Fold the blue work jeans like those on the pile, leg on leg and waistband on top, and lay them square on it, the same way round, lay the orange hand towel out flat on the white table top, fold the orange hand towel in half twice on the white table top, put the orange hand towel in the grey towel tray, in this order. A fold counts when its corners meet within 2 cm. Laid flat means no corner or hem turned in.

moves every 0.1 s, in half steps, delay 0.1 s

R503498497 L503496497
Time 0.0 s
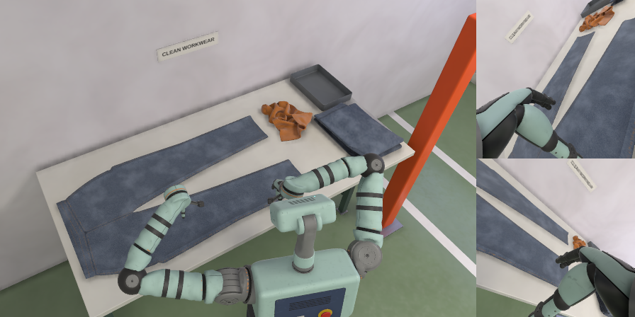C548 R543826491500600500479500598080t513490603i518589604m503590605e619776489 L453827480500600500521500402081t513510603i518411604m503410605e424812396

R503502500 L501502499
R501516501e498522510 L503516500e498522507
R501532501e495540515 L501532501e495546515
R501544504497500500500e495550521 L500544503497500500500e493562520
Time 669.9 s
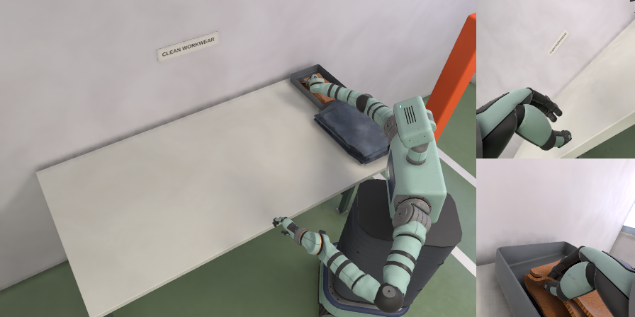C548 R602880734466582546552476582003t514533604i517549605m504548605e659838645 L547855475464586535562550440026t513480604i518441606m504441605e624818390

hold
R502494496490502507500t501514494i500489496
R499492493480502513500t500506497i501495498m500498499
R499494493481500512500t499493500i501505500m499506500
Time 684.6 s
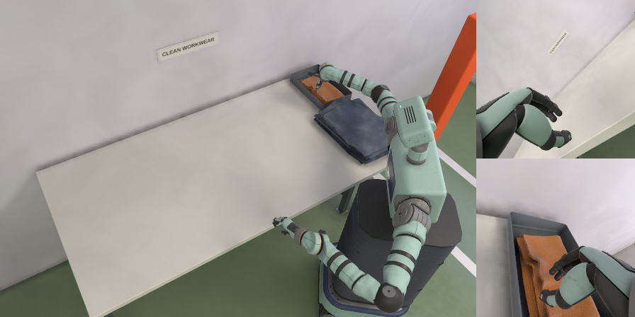C548 R613869712486599499531506595026t512519604i518559605m503559605e676827650 L547855475464586535562550440026t513480604i518441606m504441605e624818390

R520498474504490483500
R520500474504490483500
R522502474502490482500
R521502476502488482500
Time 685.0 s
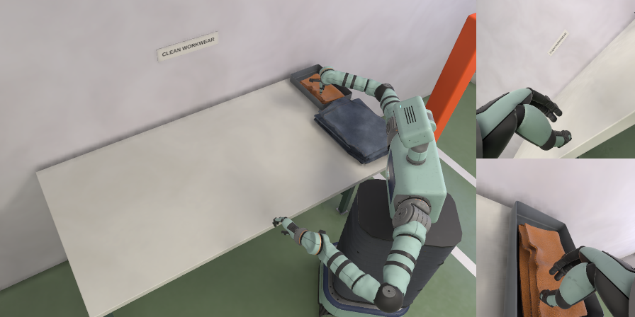C548 R617870706499600501523499597026t512519604i518559605m503559605e680825650 L547855475464586535562550440026t513480604i518441606m504441605e624818390

R521504476501490483500
R521504478502492485500
R516504482502492487500
R512502486502494490500
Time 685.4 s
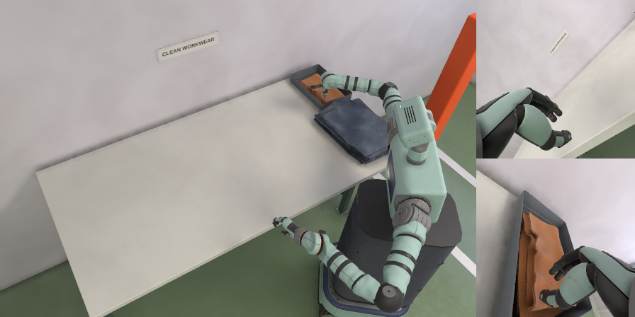C548 R622872702512599504515494599026t512519604i518559605m503559605e684823650 L547855475464586535562550440026t513480604i518441606m504441605e624818390

R510500491500496492500
hold
hold
hold
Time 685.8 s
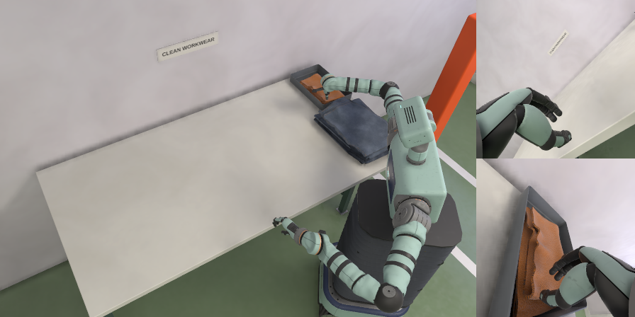C548 R624873700518598505511493599026t512519604i518559605m503559605e685823650 L547855475464586535562550440026t513480604i518441606m504441605e624818390

R503498497
R505500493499498501500
R506500492496498501500
R506502492493498501500
R506506492493498501500
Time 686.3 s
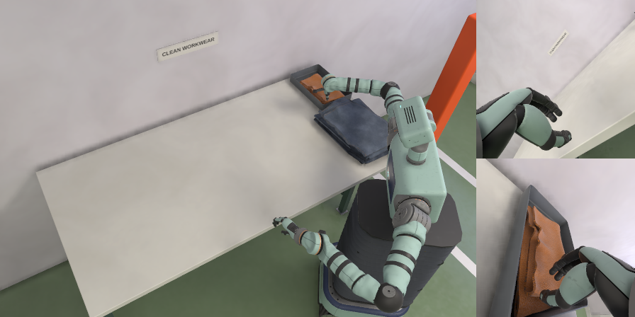C548 R625873699518598503510495599026t512519604i518559605m503559605e686823650 L547855475464586535562550440026t513480604i518441606m504441605e624818390

R505508493493498501500
R503508494493498501500
R503508494494498500500
R504508496
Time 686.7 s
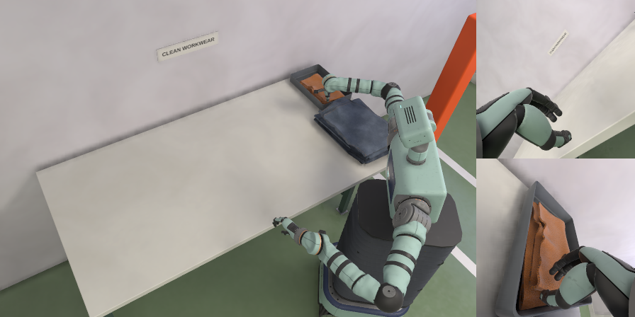C548 R625875697517598498509500600026t512519604i518559605m503559605e687824650 L547855475464586535562550440026t513480604i518441606m504441605e624818390

R503510497
R503510497
R501508499
R501504499
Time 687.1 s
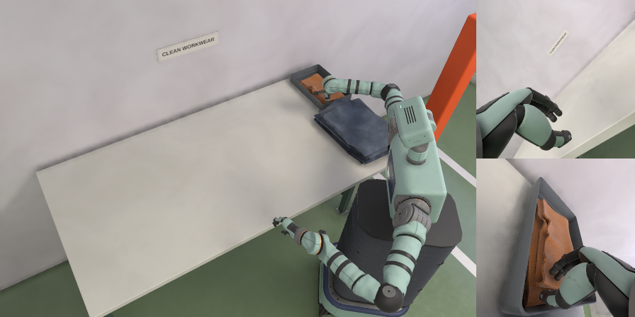C548 R626878697518598497508502600026t512519604i518559605m503559605e687825649 L547855475464586535562550440026t513480604i518441606m504441605e624818390

R501502499
hold
hold
hold
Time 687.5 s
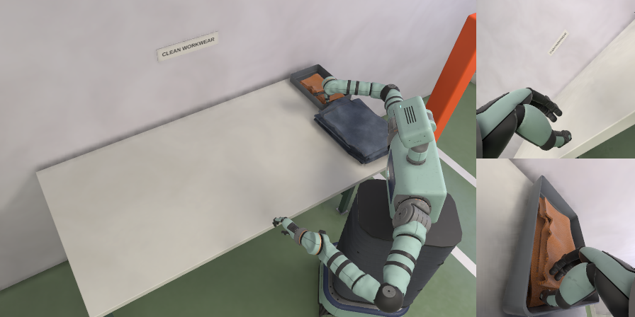C548 R625880697518598497508502600026t512519604i518558605m503559605e686826649 L547855475464586535562550440026t513480604i518441606m504441605e624818390

R501498499499498501500t500501500
R503500500t500503500i500498500m500497500
R503502500507500499500t501503500i500499500m500498500
R503500500513500499500t501508498i500495499m500497499
R503498500513500499500t500503500i500497500m500497500
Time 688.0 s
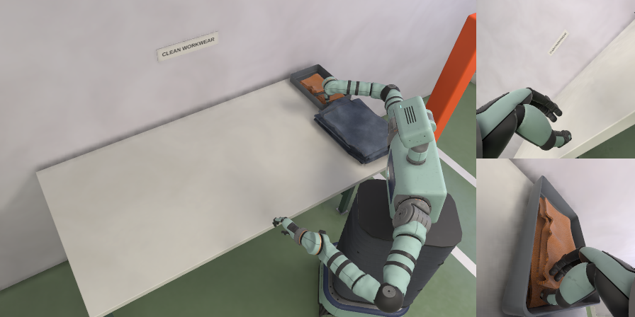C548 R626880697518598499507500600023t512521604i518557605m503557605e687826649 L547855475464586535562550440026t513480604i518441606m504441605e624818390

R503498503510500499500t500502500i500499500m500499500
R503498503506500500500t500506498i500496499m500497499
R503498503504500502500t501515496i500491498m500494498
R503498503t502516495i499490497
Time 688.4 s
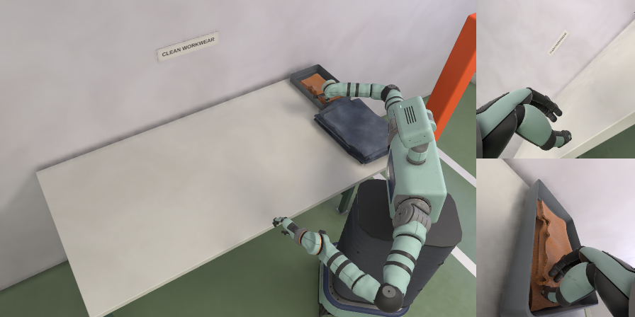C548 R626880698518598506507492599015t513526604i518554604m503554605e687826649 L547855475464586535562550440026t513480604i518441606m504441605e624818390

Rm500495499
R501496501t501509497i499493498m500496499
Ri500493498
Rt501510496i500492497m500497499
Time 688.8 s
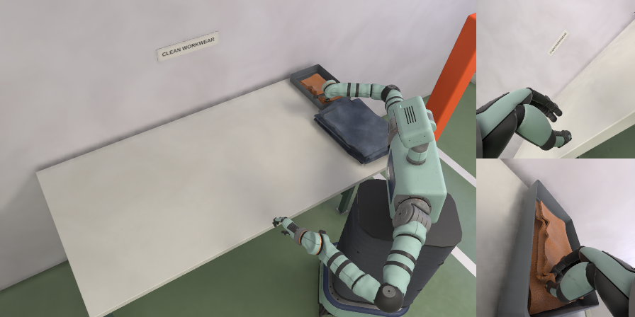C548 R626880699518598507507491599002t513534602i517549604m503549603e687826649 L547855475464586535562550440026t513480604i518441606m504441605e624818390

Rm501496499
Rt501511496i500491497
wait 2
Ri499490497m500496499
Rt501512496
Rt501512495m500495498
R501494499t501513495i500490496
R501492499i500489496m500495498
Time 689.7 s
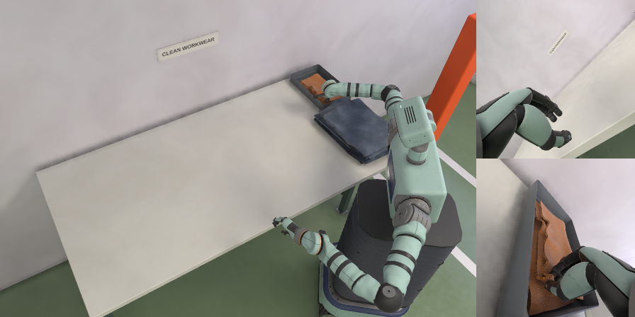C548 R626880699518598507507491599001t513535603i517549605m504547604e687826649 L547855475464586535562550440026t513480604i518441606m504441605e624818390

R501490499
R501488499
R501488499t501514494
R503490497m500495498
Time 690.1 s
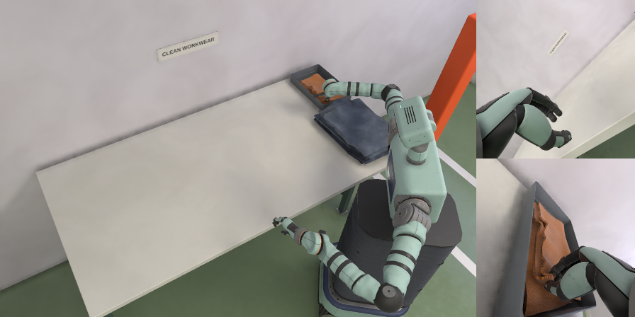C548 R626879699518598507507491599000t513534603i518548605m504547604e687826649 L547855475464586535562550440026t513480604i518441606m504441605e624818390

hold
hold
hold
R501496499499500499500
R503496497497500500500
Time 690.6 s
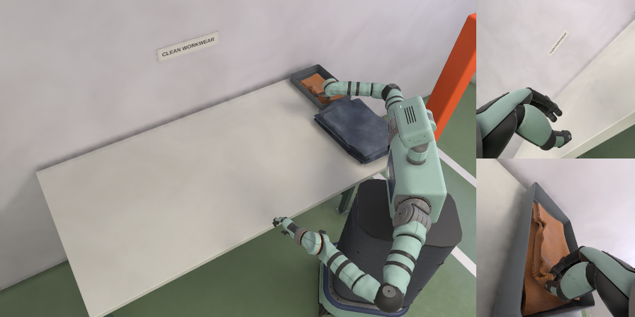C548 R626878699518598507507492599000t513534603i518548605m504546604e688825649 L547855475464586535562550440026t513480604i518441606m504441605e624818390

R503496497496498501500i499489496
R503496494494498500500
R503496492493500501500
R503494492493500501500
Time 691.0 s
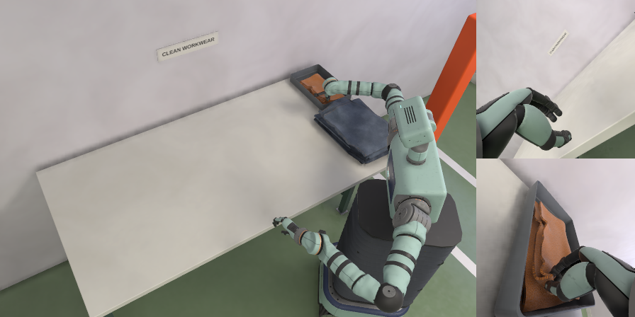C548 R626878698518598503506495600000t513534603i517548605m504546604e688825649 L547855475464586535562550440026t513480604i518441606m504441605e624818390

R505496493492500500500m500495498
R505496493492498500500
R505496493493498501500
R505496493493500501500
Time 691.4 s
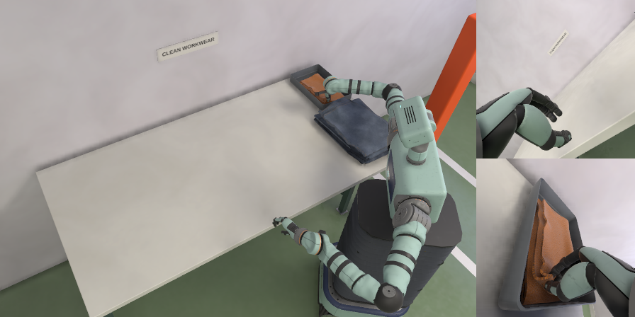C548 R626878696518598497506502600000t513534603i517548605m503546604e688824649 L547855475464586535562550440026t513480604i518441606m504441605e624818390

R503496494
R502496496497500500500
Ri500489496
hold
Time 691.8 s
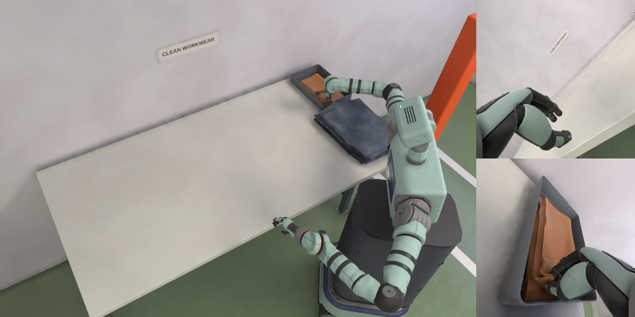C548 R627878696517598494506505600000t513534603i517548605m503546604e688824649 L547855475464586535562550440026t513480604i518441606m504441605e624818390

hold
Rt502515494
R501500499499500501500
R501502499496500501500
R503504497493500501500
R504502499492500500500m500495498
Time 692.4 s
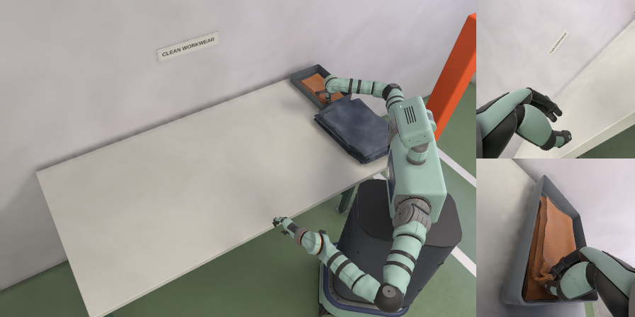C548 R627878695517598492506507600000t513534603i518548605m503546605e688825649 L547855475464586535562550440026t513480604i518441606m504441605e624818390

R503500500490500501500t501515494
R501498499483504502500t501510496i499492497m500498499
R502496496473508503500t500501499i499498499m501502500
R501494499467508503500t499492501i500505500m501508501
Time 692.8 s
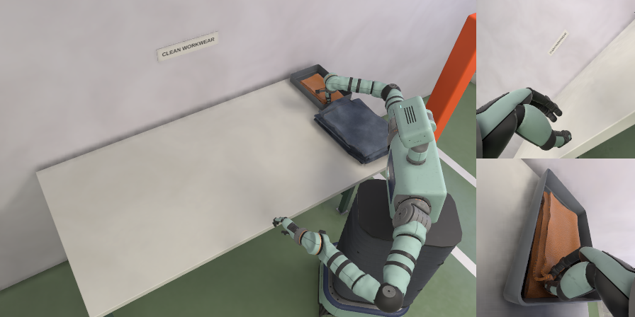C548 R627879695516597483507516598000t513534603i518548605m503545605e687825649 L547855475464586535562550440026t513480604i518441606m504441605e624818390

R501492501470504503500t499491501i500506500m500508500
R503494500481500503500t500491501i500507500m500508500
Rt500496500i500504500m500503500
R501492499500500500500t500499500
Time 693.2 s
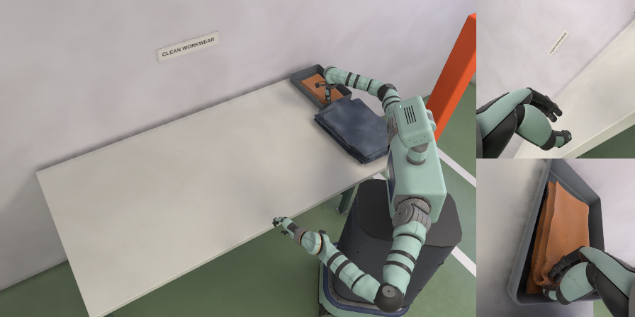C548 R627879695513592462509537593014t512526604i518553605m503553605e683826650 L547855475464586535562550440026t513480604i518441606m504441605e624818390

R501488499i500501501
R501484499m500499500
R501482499t500499500i500501500m500501500
R501480499
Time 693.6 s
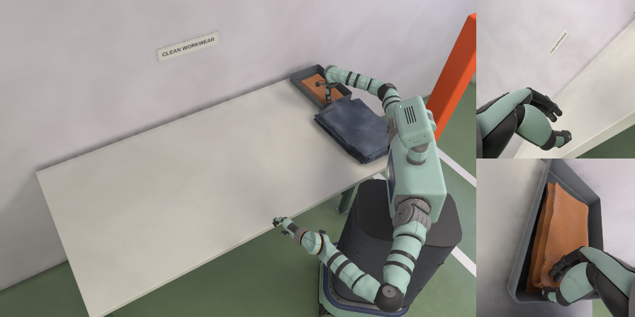C548 R627877695513592462509537593017t512525604i518555606m504554605e683824650 L547855475464586535562550440026t513480604i518441606m504441605e624818390

R503480497t500497500i500502500m500503500
R503478497t500497500i500502500m500503500
R501478499t500497500i500503500m500503500
R501480499t500497500i500503500m500503500
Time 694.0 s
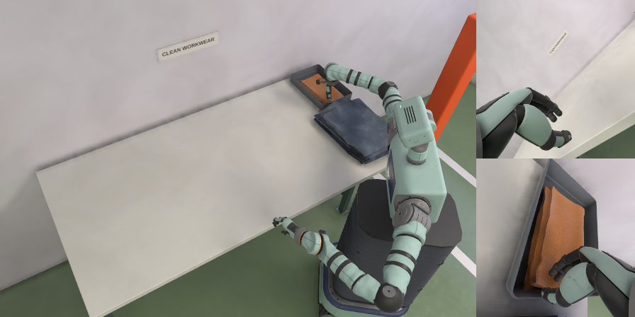C548 R627873695513592462510537593021t512522604i518556605m504557605e683822650 L547855475464586535562550440026t513480604i518441606m504441605e624818390

R501484499
R503486497
R503488497
hold
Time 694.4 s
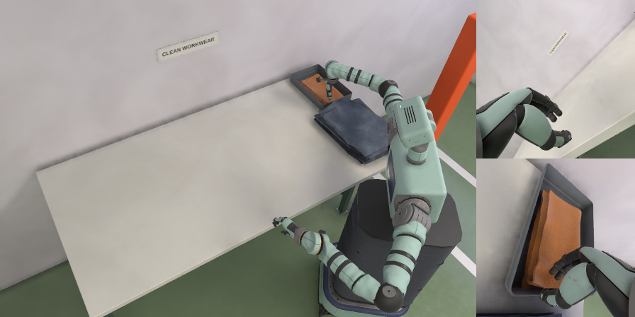C548 R627870695514592462510537593027t512520604i518559605m504559605e683820650 L547855475464586535562550440026t513480604i518441606m504441605e624818390

hold
hold
R499490499503500500500t500498500i500502500m500501500
R497482497507500502500t500497500i500503500m500503500
